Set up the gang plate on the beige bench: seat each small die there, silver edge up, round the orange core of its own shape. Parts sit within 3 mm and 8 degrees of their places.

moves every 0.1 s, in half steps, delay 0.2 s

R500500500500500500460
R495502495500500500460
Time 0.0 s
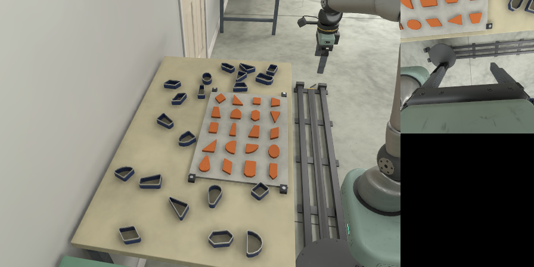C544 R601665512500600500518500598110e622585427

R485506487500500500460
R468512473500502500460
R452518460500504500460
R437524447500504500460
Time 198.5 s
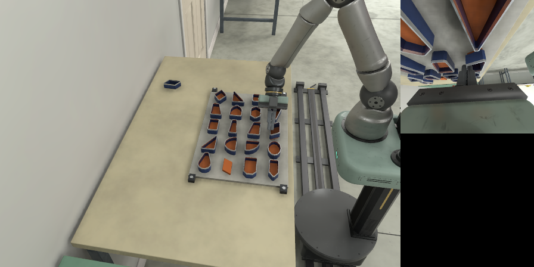C544 R557719482488574434598500482001e601595502

R500502502
hold
hold
R500500500
hold
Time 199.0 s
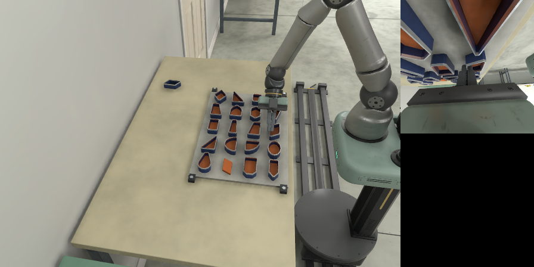C544 R557720482488574434598500482001e600596503

hold
hold
R500500500500500500514
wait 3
R500492500
R500474500
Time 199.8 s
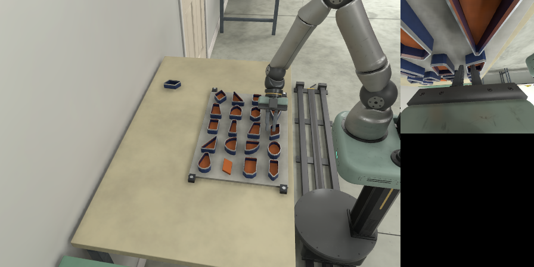C544 R557720482488574434598500482015e600596503

R498460502502502500500
R490460510504506497500
R476470523505510495500
R461484538507516495500
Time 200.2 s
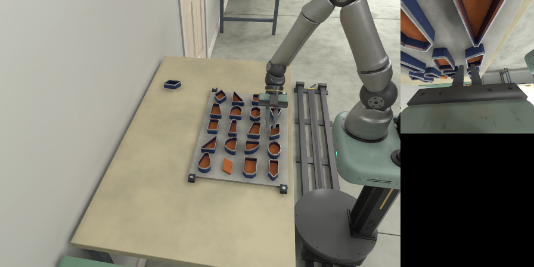C544 R557715482487574434598500481015e604593500

R447496551511522492500
R436500559513528491500
R429502565513530491500
R429502567513532493500
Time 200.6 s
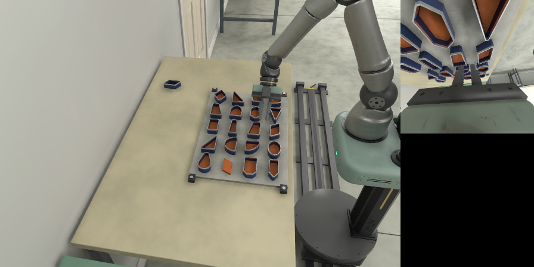C544 R547711492483580442594496467015e604593499

R429502567511534494500
R429500567511534496500
R428502569509532496500
R430502569507532497500
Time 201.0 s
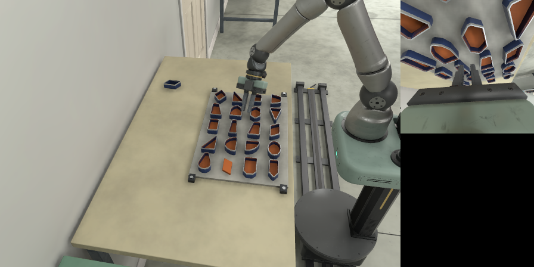C544 R531711506475585455583495444015e598597499

R430502569508534498500
R429500567508534500500
R429500567506534501500
R427500567505536503500
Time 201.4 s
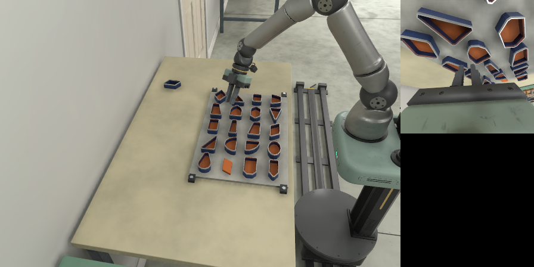C544 R517712520468588466569497427015e592601501

R427500567505534503500
R429500567505534505500
R429500567503534507500
R429498567502534508500
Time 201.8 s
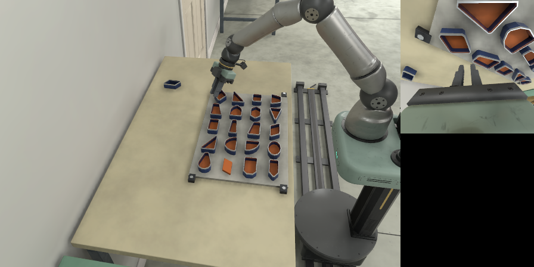C544 R501712534460589478548500412015e584608502

R430498569502534508500
R429500567502534510500
R427500567500534512500
R427500567501532514500
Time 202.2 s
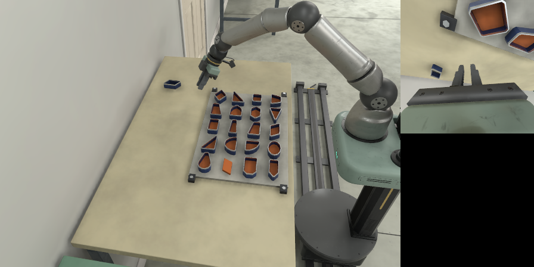C544 R483711551451587493520503402015e574620505

R430500569501532514500
R430498569499532516500
R431500564497530517500
R440504558499526516500
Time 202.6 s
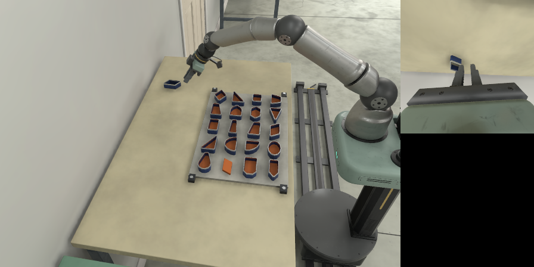C544 R468711566443582506495504400015e566634509

R454510548501522514500
R470516532500514510500
R481518518499508506500
R492514510
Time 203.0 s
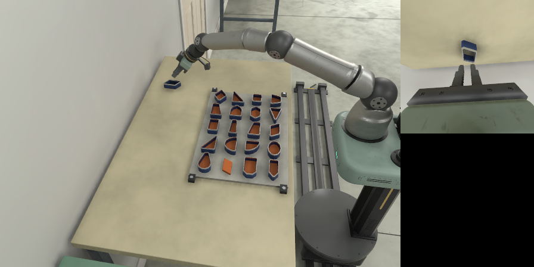C544 R456713577436575516477501403015e562648514

R498506502500502502500
R500504500
R500502500
hold
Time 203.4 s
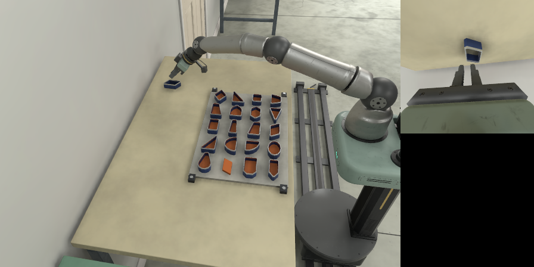C544 R454715579435574518474500404015e562651515

hold
R500520500
R500538500
R500538500
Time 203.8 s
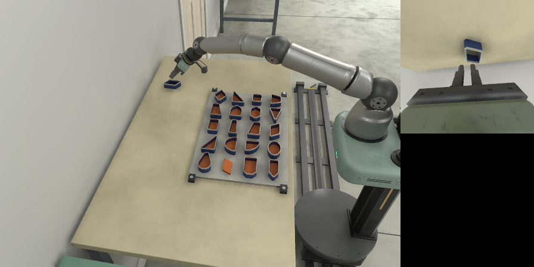C544 R454716579435574518474500403015e562651515

R500524500
R500512502
hold
R500500500
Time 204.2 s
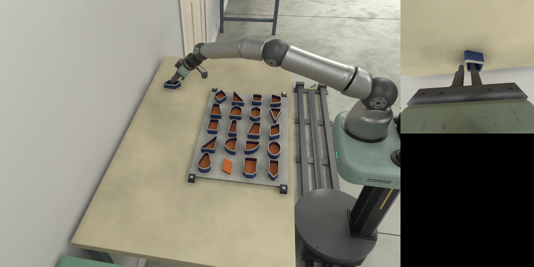C544 R454723579435574518474500404015e561654516

R500500498500500500485
hold
R500500500
hold
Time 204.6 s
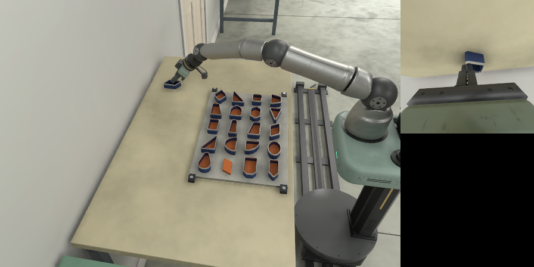C544 R454723579435574518474500404001e561654516

R500496500
R500482500
R500466498
R504454489500496500500
R511448473500490500500
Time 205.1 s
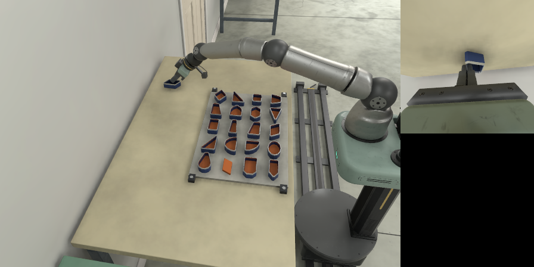C544 R454721579435574518474500403001e561652515

R519454452500482500500
R525468430500476500500
R532486412500470500500
R536494401498466500500
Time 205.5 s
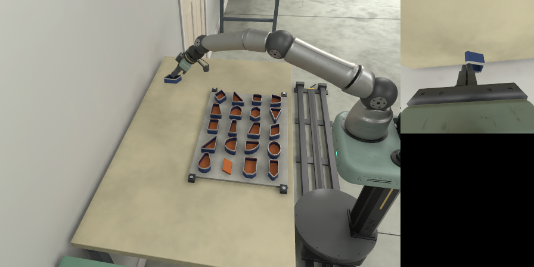C544 R457711571433574511484500401001e565638512

R538500399498464500500
R540500399500464498500e528450488
R540500399500464498500e526456485
R539500397500462500500e524462487
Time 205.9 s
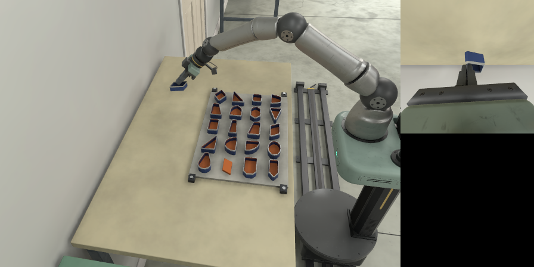C544 R465710550432574494509500400001e573623509

R539502397498462500500e522466490
R539502395498464498500e520470490
R537500397500464498500
R539500397500464500500
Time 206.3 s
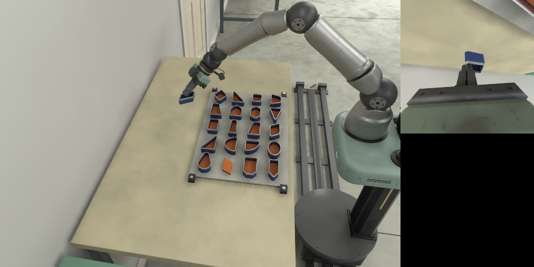C544 R473709529436574478533500406001e577617507

R539500397500464500500
R540500399500464498500
R541500396498464498500
R541500396498464500500
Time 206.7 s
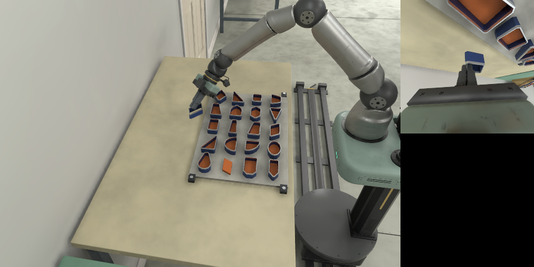C544 R483709504446574460560501420001e582610503

R541498396500464500500
R541500394500464498500
R541500394500464498500
R541500394500464500500
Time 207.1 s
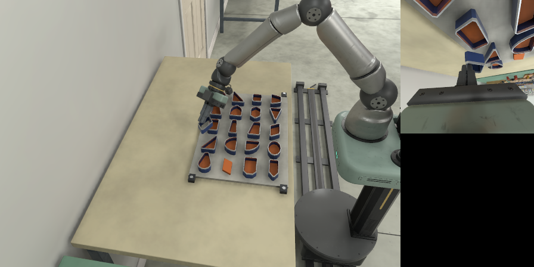C544 R492709480459574446580500440001e583607498

R543500396500466500500
R542502398500466500500
R538508409498468500500
R532516423498474498500
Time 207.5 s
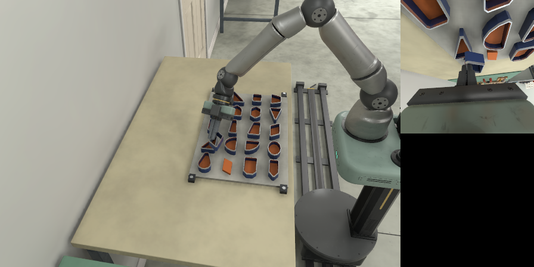C544 R501710457475574438593500463001e583606491

R522522447500482498500
R514522467500488500500
R506518487
R502512498
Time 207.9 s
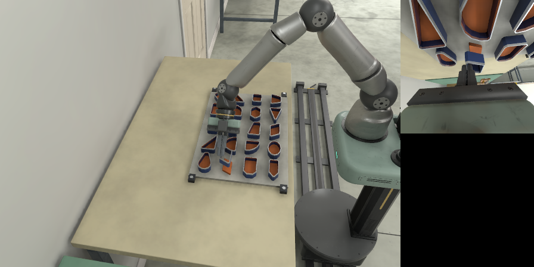C544 R508713442487574434598500481001e580608488

hold
hold
R500500500
hold
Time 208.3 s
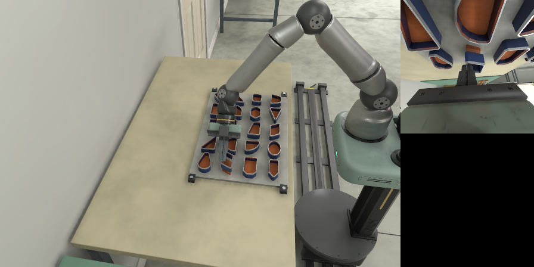C544 R508716441488574434598500482001e579609488

R500502500
R500508500
R500514500
R500516500
R500516502
R500514502
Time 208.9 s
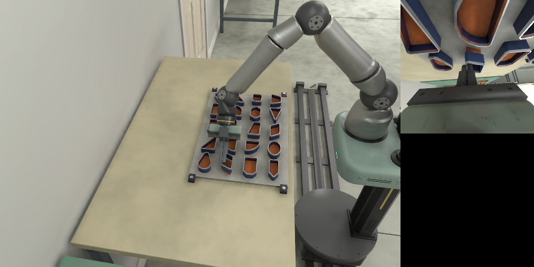C544 R508717441488574434598500482001e578610488

R500512500
hold
hold
R500502500500500500514
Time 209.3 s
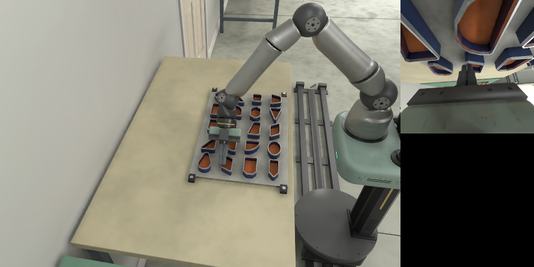C544 R508721441487574434598500482001e577611489

hold
hold
hold
R500496500
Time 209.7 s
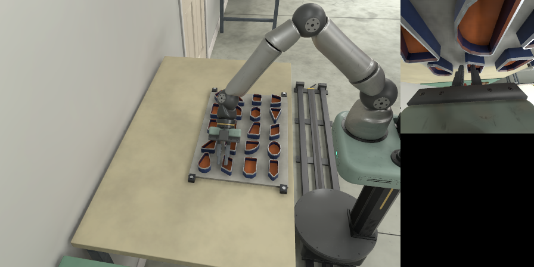C544 R508721441487574434598500482015e577612489

R500480500
R500460500500500500540
R500442500500500500540
R500430500500500500540
R500426500500500500540
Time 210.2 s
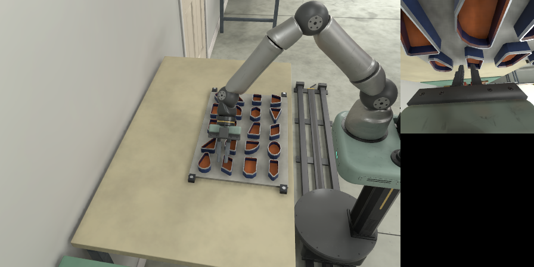C544 R508716441487574434598500482024e579609488

R500432498500498500540
R500448498500498500516
R500464500
R500480500
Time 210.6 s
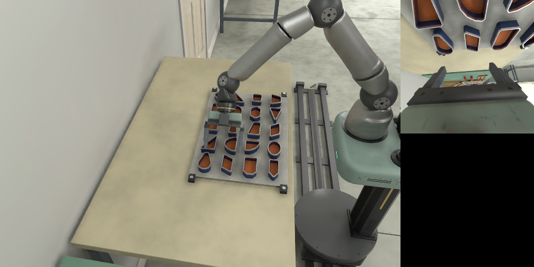C544 R508699441488574434598500482110e588601485

hold
hold
hold
hold
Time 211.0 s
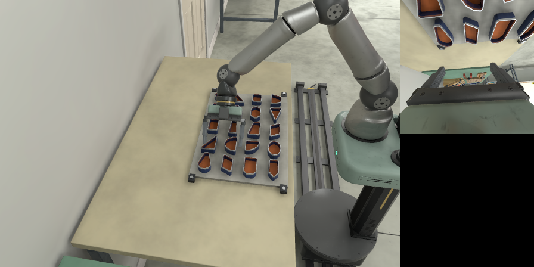C544 R508696441488574434598500482110e589600485

hold
hold
hold
hold
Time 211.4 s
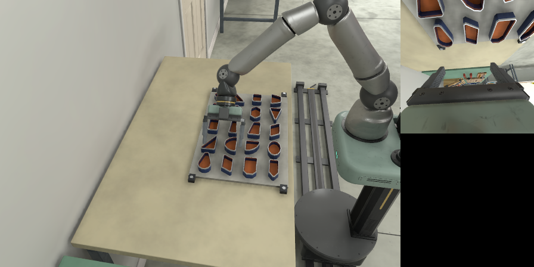C544 R508696441488574434598500482110e589600485

hold
hold
hold
hold
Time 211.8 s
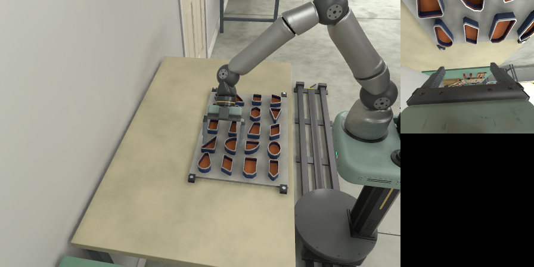C544 R508696441488574434598500482110e589600485

done
